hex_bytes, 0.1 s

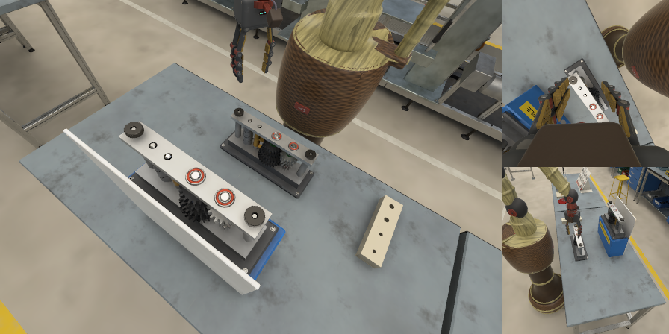R 33 385 543, 0 100 0, 91 0 42, 70. Base. Camera 675, 7 86 51, 100 -8 0

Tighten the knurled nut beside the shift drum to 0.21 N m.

done
